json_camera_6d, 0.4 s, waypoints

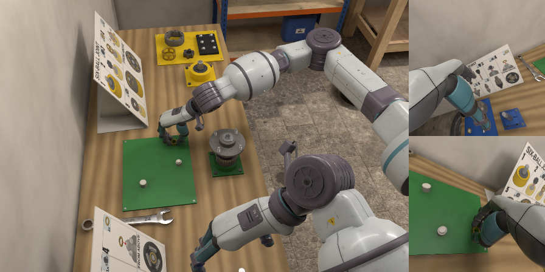R -111 15 1372, -2 66 75, -97 -20 15, 15, tips 22 39 153, 34 73 154, 9 75 155. L 57 222 731, -1 65 76, 96 -22 20, 119, tips 21 14 152, 30 -130 154, 6 -130 154. Base. Camera 1876, 1 -66 -76
{"right": {"position": [-0.111, 0.015, 1.372], "rotation": [-0.248, 0.725, -0.643, -0.969, -0.202, 0.145], "gripper": 0.015, "thumb": [0.022, 0.039, 0.153], "index": [0.034, 0.073, 0.154], "middle": [0.009, 0.075, 0.155]}, "left": {"position": [0.057, 0.222, 0.731], "rotation": [-0.296, -0.723, 0.624, 0.955, -0.219, 0.199], "gripper": 0.119, "thumb": [0.021, 0.014, 0.152], "index": [0.030, -0.130, 0.154], "middle": [0.006, -0.130, 0.154]}, "base": [0.000, 0.000, 0.000]}

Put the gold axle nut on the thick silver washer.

{"right": {"position": [-0.076, -0.040, 1.285], "rotation": [-0.039, 0.749, -0.661, -0.999, -0.050, 0.002], "gripper": 0.000, "thumb": [0.023, 0.064, 0.144], "index": [0.032, 0.063, 0.151], "middle": [0.008, 0.061, 0.149]}, "left": {"position": [0.057, 0.222, 0.731], "rotation": [-0.296, -0.723, 0.624, 0.955, -0.219, 0.199], "gripper": 0.119, "thumb": [0.021, 0.014, 0.152], "index": [0.030, -0.130, 0.154], "middle": [0.006, -0.130, 0.154]}, "base": [0.000, 0.000, 0.000]}
